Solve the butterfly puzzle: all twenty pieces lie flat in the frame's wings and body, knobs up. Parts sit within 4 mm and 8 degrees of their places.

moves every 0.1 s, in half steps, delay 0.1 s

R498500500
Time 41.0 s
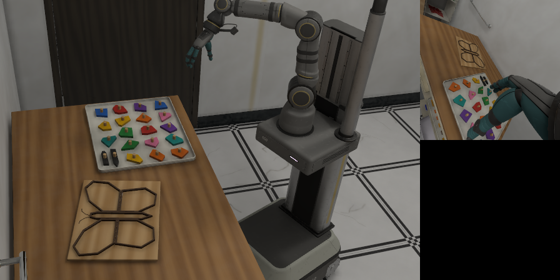C536 R506734698500600500423500437080t513490603i518589604m503590605e599691694

Rt506503501i500503499m500501500
Rt531522501i501508497m500508499
Rt549548489i503521488m500519496
Rt543570472i504527481m500530487
Rt510576460i504523481m500529483
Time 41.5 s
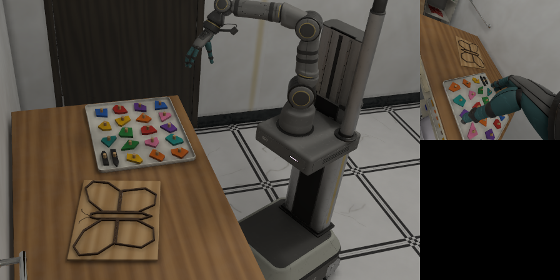C536 R506734698500600500423500437072t553518601i520602598m503603603e599691694

Rt487556468i502514486m500516489
Rt484528483i501503497m500508493
Rt491509496i499499501m500502498
Rt496494505i494479516m500481512
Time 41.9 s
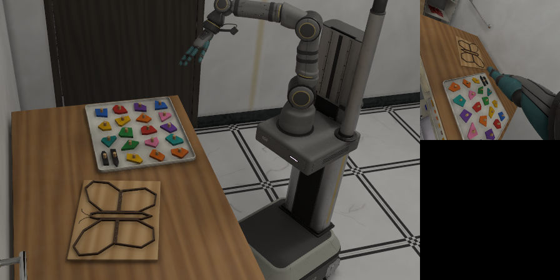C536 R506734698500600500423500437026t552583565i522618584m503626589e599691694

Rt492482510i492451523m500440514
Rt483471509i494433517m501417487
Rt473463499i497445506m502434462
Rt477470494m502468463
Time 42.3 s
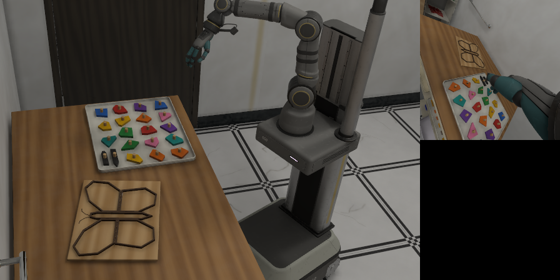C536 R506734698500600500423500437000t543569574i514575607m504568602e599691694

Rt484480494i501486497m501493482
Rt493491498m500498494
Rt498497499m500500496
R500506498t498498499i500498500m500500497
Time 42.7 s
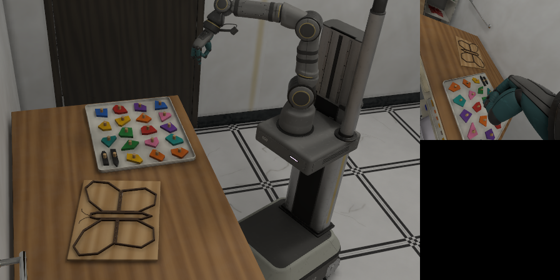C536 R506734698500600500423500437000t520539569i515542605m505537565e599691694

R500518498e500518500
R500538498e500536500
R498554500e500552500
R498562500e500556500
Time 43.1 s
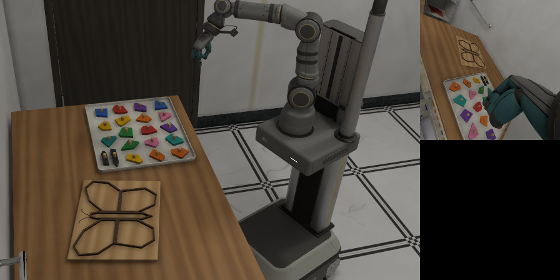C536 R506738698500600500423500436000t518538568i514541605m505537563e599696694

R498560500e500556500
R498548500e500556500
R498528500e500540500
hold
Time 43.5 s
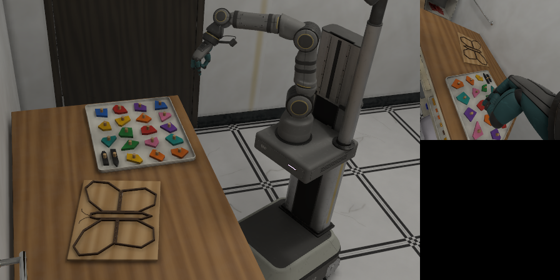C536 R506747698500600500423500437000t518538568i514541605m505537563e599705694

hold
hold
hold
B505497492
B514492478
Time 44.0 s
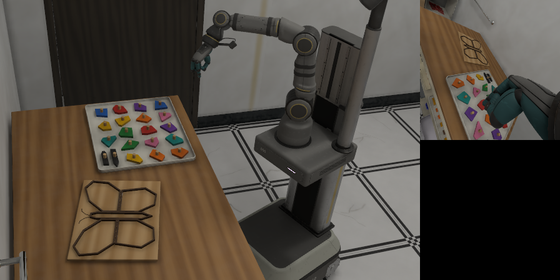C536 R506748698500600500423500437000t518538568i514541605m505537563e599705694

B526486461
B536480446
B543475434
B547472427
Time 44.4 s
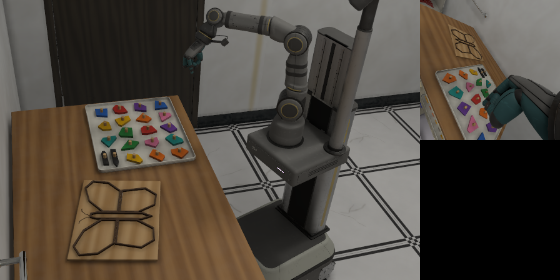C536 R494748708500600500416500446000t518538568i514541605m505537563e583705694

B547471425
B545473429
R500500500 B540476437
B533481449
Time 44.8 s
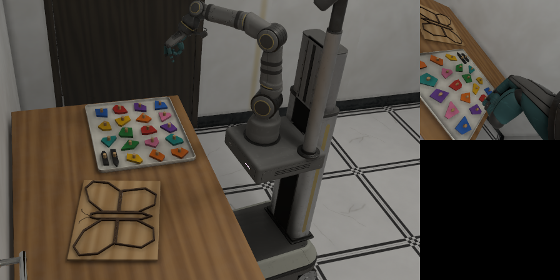C536 R478748727500600500408500462000t518538568i514541605m505537563e566705697

B523487465
B511494483
hold
hold
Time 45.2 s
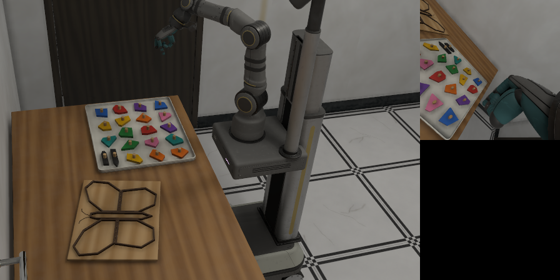C536 R470748740500600500404500472000t518538568i514541605m505537563e555705701

hold
hold
hold
hold
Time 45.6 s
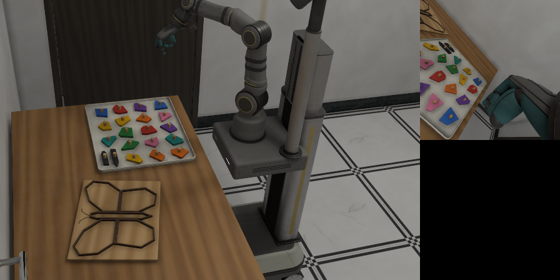C536 R471748740500600500404500472000t518538568i514541605m505537563e555705700

R498504488500498500500
R498508472
R497516442500494500500
R495524414500490500500
R494534380500486500500
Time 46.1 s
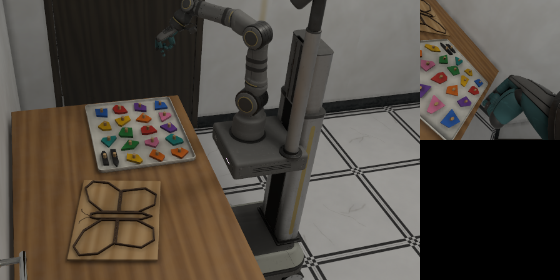C536 R470749734500600500405500470000t518538568i514541605m505537563e558705698

R492540356500484500500
R492546340500482500500
R492548332500482500500
R494548330500480500500
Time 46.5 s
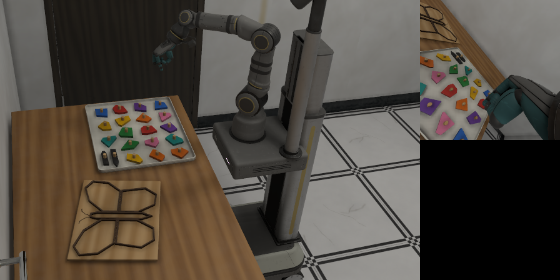C536 R469756711500600500408500461000t518538568i514541605m505537563e565706693

R494548330498482500500
R494548330498480500500
R492548332498482500500
R492548330500480500500
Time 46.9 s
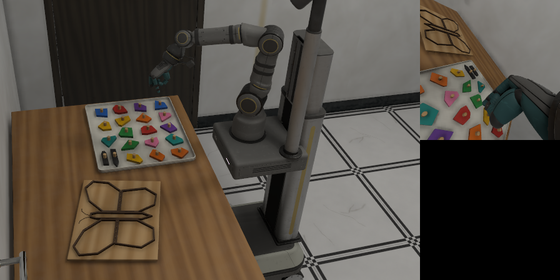C536 R468764683500600500412500452000t518538568i514541605m505537563e567706692

R492548330500482500500
R492548330498480500500
R492548330498482500500
R492548330498480500500
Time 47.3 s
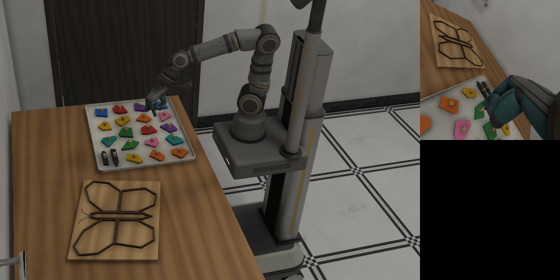C536 R467772655500600501418501443000t518538568i514541605m505537563e558705693

R492548328498480500500
R492546328498480500500
R490546328496482500500
R490548328496482502500
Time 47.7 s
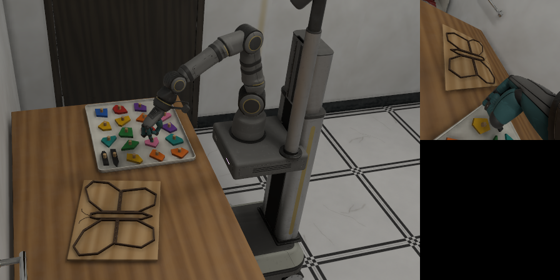C536 R467779630501600501424501435000t518538568i514541605m505537563e544707693

R490550330498482502500
R490550330498482502500
R490550332500482502500
R490548342498482502500e431594399
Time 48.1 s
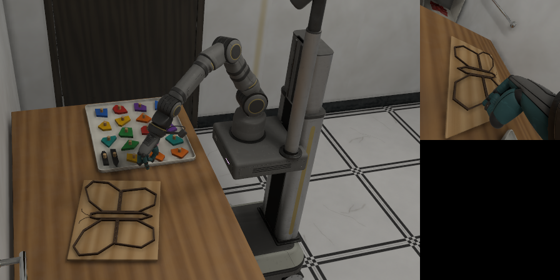C536 R466788598501600500433501426000t518538568i514541605m505537563e523719678

R492546356500484502500e445600403
R490542386498488502500e461592419
R491538414498492502500e477576432
R493532450
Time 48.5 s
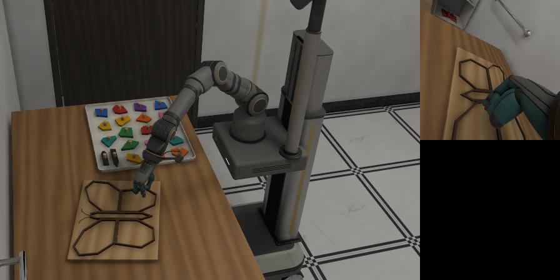C536 R465794577500600501439501421000t518538568i514541605m505537563e516731666

R494524476
R496514494500498500500
hold
R498502502500500500500
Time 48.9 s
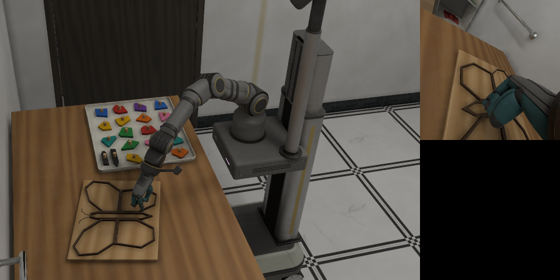C536 R464799570500600500441500419000t518538568i514541605m505537563e515737660

hold
hold
hold
R498514504
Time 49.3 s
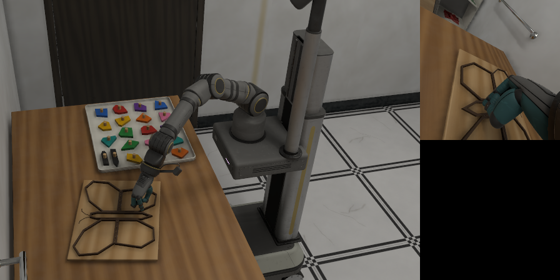C536 R464799570500600500441500419000t518538568i514541605m505537563e515738660

R498528504
R498542506
R498542504
R498532504
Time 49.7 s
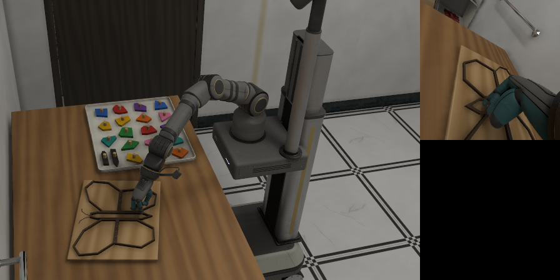C536 R464804570500600500441500419000t518538568i514541605m505537563e515739660

hold
R504506504
R512502508
R526502512500498500500
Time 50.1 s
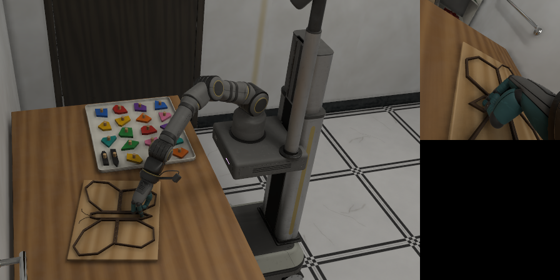C536 R464807570500600500441500420000t518538568i514541605m505537563e514739660

R540504517500496500500i500499500
R558504523500492500500
R574504531502490498500
R590504537502488498500
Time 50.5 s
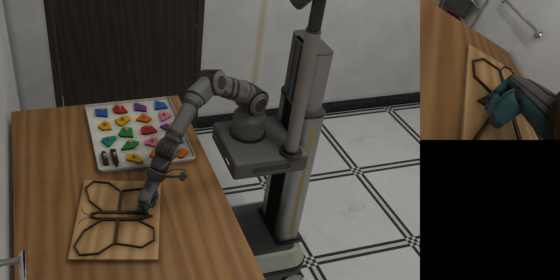C536 R470807573499600499443498418000t518538568i513549607m505537563e516734662

R605506539502488498500i502489497
R611506541502486498500i502487497
R611506541502486496500i502487496
R607506539502484496500i502486496
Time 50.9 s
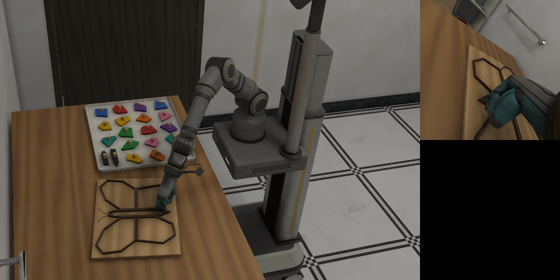C536 R485807579499600499448498415000t518538568i513549607m505537563e523724666

R600506537502486498500i503482495
R586506533504486498500i503480494
R572506527504488498500i503480494
R554506521i503481493
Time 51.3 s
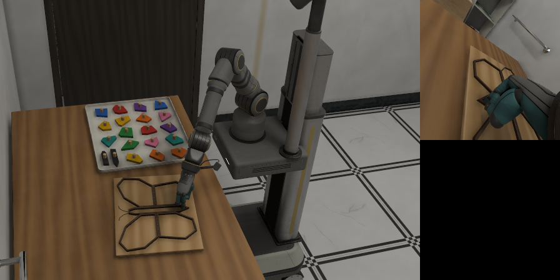C536 R500807584499600499455499411000t518538568i514545606m505537563e532716671

R538504515502494498500
R524504510i502485494
R514502506i500487494
R500498504
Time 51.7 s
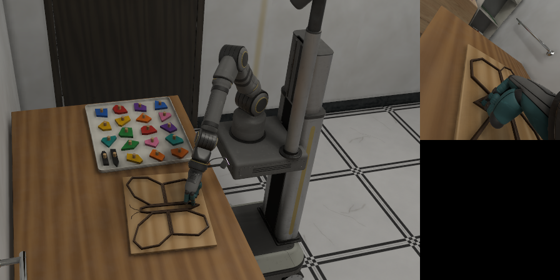C536 R505807586500600499457499410000t518537568i517537604m505537563e534715672

R488494502i501489495
R486486502
R490476504i501493496
R496458502t500501500i501496498
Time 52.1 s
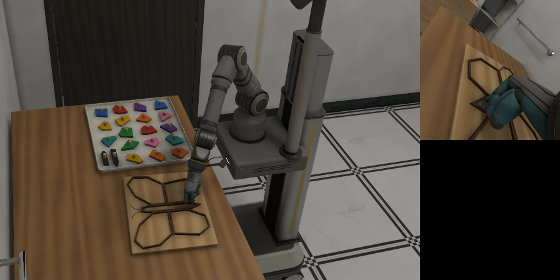C536 R504806586500600500457500409000t518536568i516533602m505537563e533715672

R500444502i499504501
R500446500i499506502
R498458502i499505502
R498474502i499504502
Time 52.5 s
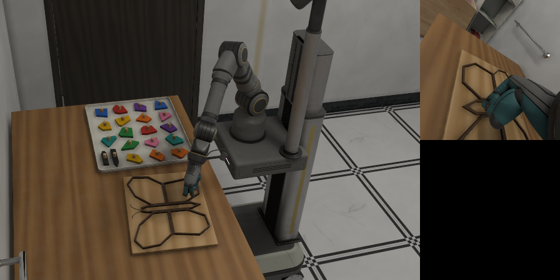C536 R503798586500600500457500409000t518537568i515537603m505537563e534714676

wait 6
R498498502
hold
hold
hold
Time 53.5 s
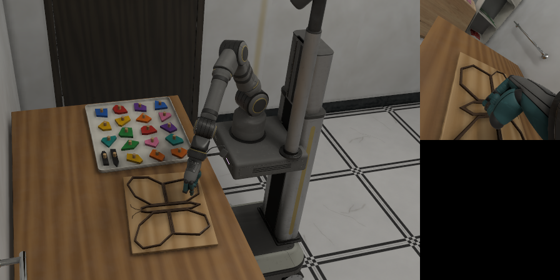C536 R503796586500600500458500409000t518537568i515540604m505537563e534713677

Ri500501500
Rt500500506i499508502m500500503
Rt498493524i499521504m499503518
Rt496473536i500537503m499522536
Rt496457529i503542499m500544538
Rt497461514i504527498m501548524
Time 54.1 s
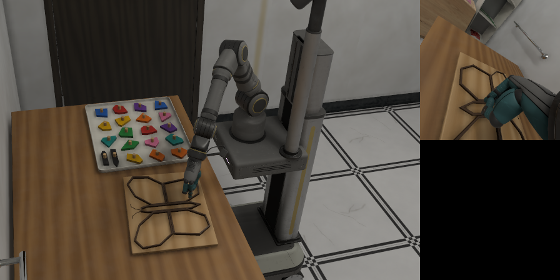C536 R503796586500600500458500409018t515524597i514565608m504546590e534713677

Rt499474501i503517496m501534507
Rt499488498i504507498m501516500
hold
hold
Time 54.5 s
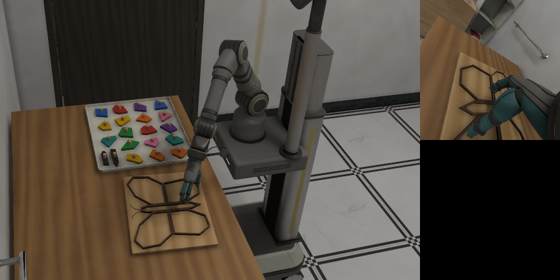C536 R503796586500600500458500409080t513491604i518587605m505587606e534713677

hold
Ri500501500
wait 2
R494492506500502500500t500507502i500498501m500498500
R490486512500506500500t500513502i500493501m500492500
R478482528500518500500t500516501i500488501m500489500
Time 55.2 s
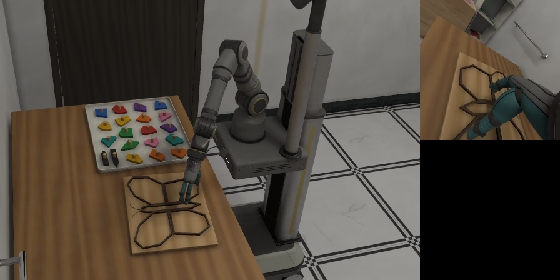C536 R503795587500600500457500410079t513495605i520586605m505587606e534713678

R465484548500532500500i500488500m500489500
R445490575500550500500t500508499i500490499m500489499
R429494595500564500500t500510500i500490500m500488500
R417498611500574500500t500514500i500488500m500488500
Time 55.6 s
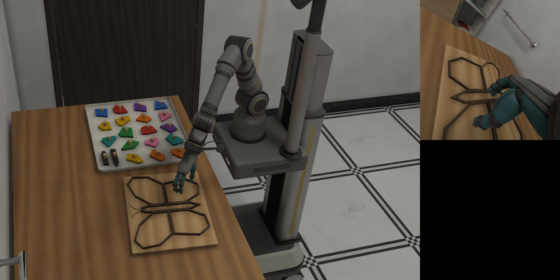C536 R497793595500600500441500420053t513507604i520573605m505574605e538710680

R412498619500580500500i500488500m500488500
R408498623500584500500t500502500i500499500m500499500
R406498625500586500500t501510498i500495499m500494499
R406500625502584500500t500502500i500497500m500496500
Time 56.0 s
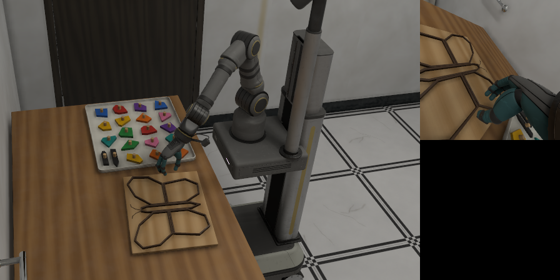C536 R481793616501600499409500459032t513519605i520563605m505564605e544708685

R406500625502584502500t501507498i500494499m500495499
R406500627502584502500t500498500i500499500m500499500
R406500627502586502500i500499500m500499500
R406498627502586500500
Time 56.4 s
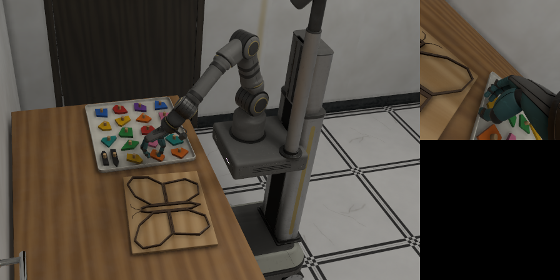C536 R465793637500600499400500506024t513522604i520559605m505559605e542708685

R408500625502584500500t500498501
R412500619502580500500e446520493
R419502609500574500500
R433504591500562500500
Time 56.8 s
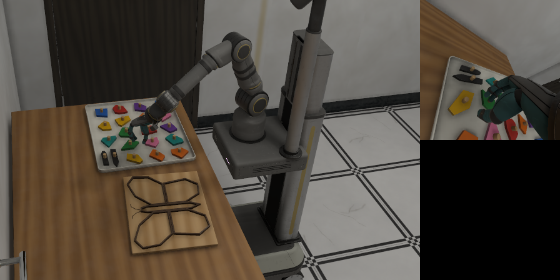C536 R451793657500600500414500551026t513520605i520558605m505559605e534711684

R447512571500546500500
R467526544502528500500
R482538524502516500500
R492540508
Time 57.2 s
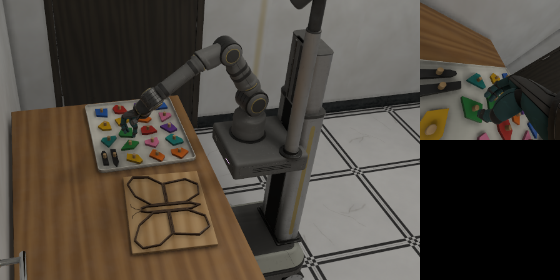C536 R444795666501600500426501567026t513520605i520558605m505559605e529714683

R498532502500502502500
hold
R500508502
hold
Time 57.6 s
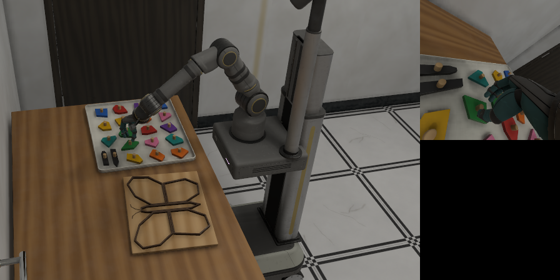C536 R443800666500600500427500569026t513520605i520558605m505559605e526716681

hold
hold
R502514502t500503500i500498500m500498500
R502526502t500506500i500496500m500496500
R502530502m500496500
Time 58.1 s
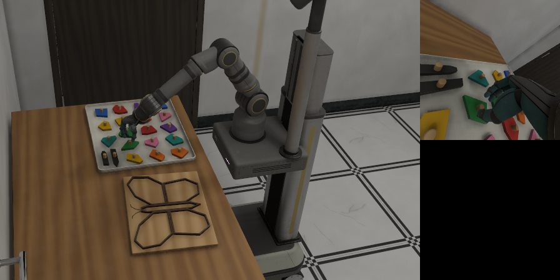C536 R443801666500600500427500569025t513520605i520558605m505558605e526716681

R502522502t500505500i500496500m500496500
R500512500t500505500i500496500m500496500
Rt500505500i500496500m500496500
Rt500505500i500496500m500495500
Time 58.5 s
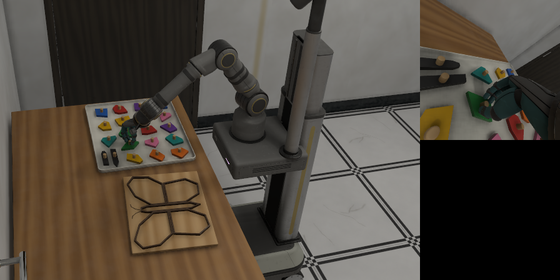C536 R444805666500600500427500569012t513528605i520552605m505553605e525717680

R500500502t500505500i500496500m500495500
Rt500502500i500496500m500499500
Rt499500499m500501500
R500494502t500506498i500499499m500498499
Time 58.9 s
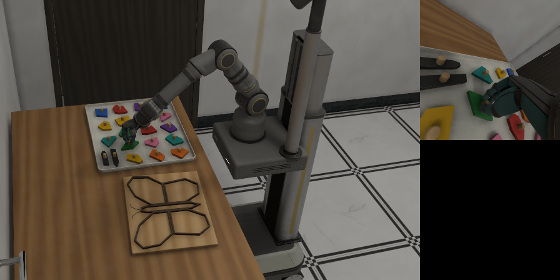C536 R444805666500600500427500569007t513530605i520549605m505550606e525717680

R500484500t500508497i499499499m500496498
R500464500t501507498
R500444498
R508436488500494500500t500505499m500497499
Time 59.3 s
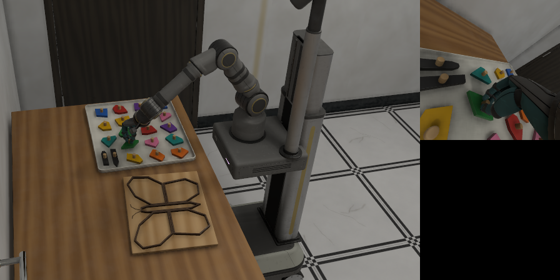C536 R444803666500600500427500569005t513532604i520549605m505550605e525716680

R520442470500486498500
R537458446500474498500
R555478419500462498500
R571490395500450500500
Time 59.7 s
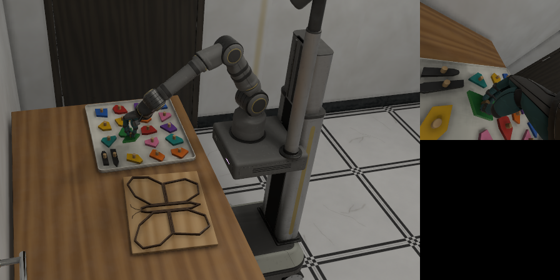C536 R448793661500600500421500562006t513531605i520549605m506550605e532712682

R582496377500442500500
R588498367500438500500
R592500363500436500500
R592500363498436500500
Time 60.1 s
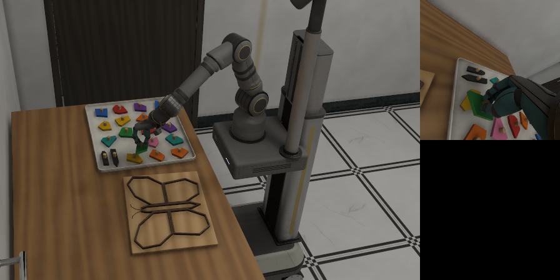C536 R461793640500600500406500533006t513531605i520549605m506550605e539710682

R594500363498436498500i500497499m500496498
R594498363498436498500t501506498
R592498363500436498500
R592498363500434500500t501507498
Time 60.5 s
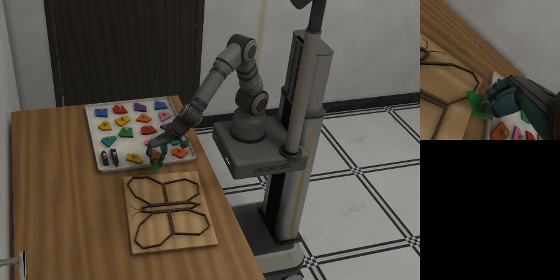C536 R477793618500600500400500497005t513531605i520549605m506550605e541710679

R592498363498434500500t500507498m499496499
R592500363498434500500
R592498363498436498500
R588498369498438498500
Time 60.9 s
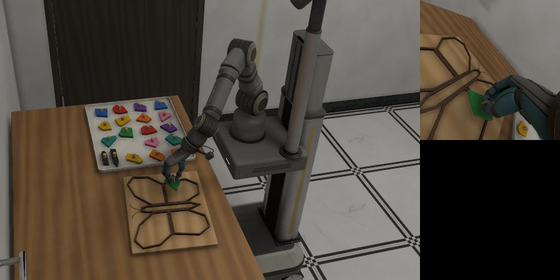C536 R492793595500600500408500460005t513532605i520549605m505550605e540713673

R582498379498442498500e475532454
R569502397498452500500e475532458
R553508419498462500500
R535512448498474500500
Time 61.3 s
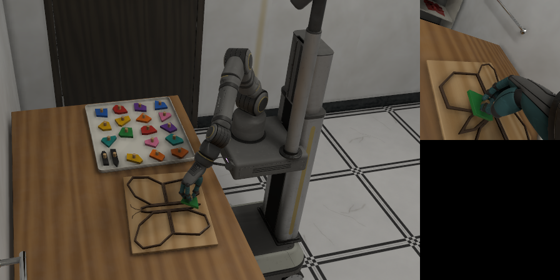C536 R505793576500600500423501436005t513532605i520549605m505550605e537716667

R520516472
R508512490t500504499
R500508498
Ri499498500m500497499
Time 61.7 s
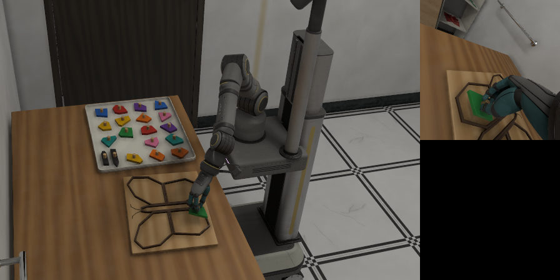C536 R510795569500600500431500427005t513531605i520549605m505549605e535720663

hold
hold
R502512502500498504500
R504524504498498508500
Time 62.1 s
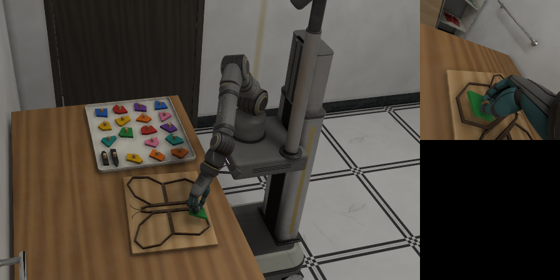C536 R509796569500600500431500427005t513531605i520549606m505549606e535720663

R504534504
R502532504498500506500
R500528502
R500522502
